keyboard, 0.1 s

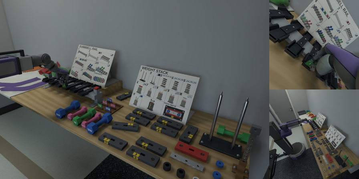R -509 500 1194, 9 99 -6, 54 0 84, 0, tips 14 39 122, 23 54 121, 6 53 123, -8 28 64, -17 31 56. Base. Camera 630, 1 41 91, 100 -2 0

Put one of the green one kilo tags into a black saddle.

> f1 w1
